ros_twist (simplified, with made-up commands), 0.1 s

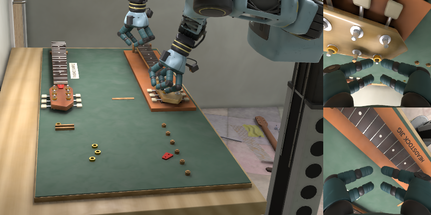R 474 -266 102, 0 0 -100, -78 63 0, 13, tips 19 -15 109, 19 15 109, -19 14 109, -19 -14 109. L 420 61 61, 42 16 -89, -38 93 -1, 13, tips 19 14 109, 19 -15 109, -19 -14 109, -19 14 109. Base. Camera 580 1346 574, -12 -91 -40, -99 10 7

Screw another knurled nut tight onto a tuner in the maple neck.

right_twist: {linear: {x: 0.000, y: 0.000, z: 0.000}, angular: {x: 0.00, y: 0.00, z: 0.00}}
right_gripper: {position: 0.013}
right_thumb: {thumb_x: 0.000, thumb_y: 0.000, thumb_z: 0.000}
right_index: {index_x: 0.000, index_y: 0.000, index_z: 0.000}
right_middle: {middle_x: 0.000, middle_y: 0.000, middle_z: 0.000}
right_ring: {ring_x: 0.000, ring_y: 0.000, ring_z: 0.000}
left_twist: {linear: {x: -0.027, y: 0.029, z: 0.006}, angular: {x: 0.00, y: 0.00, z: 1.73}}
left_gripper: {position: 0.013}
left_thumb: {thumb_x: 0.000, thumb_y: 0.000, thumb_z: 0.000}
left_index: {index_x: 0.000, index_y: 0.000, index_z: 0.000}
left_middle: {middle_x: 0.000, middle_y: 0.000, middle_z: 0.000}
left_ring: {ring_x: 0.000, ring_y: 0.000, ring_z: 0.000}
cmd_vel: {linear: {x: 0.000, y: 0.000}, angular: {z: 0.00}}
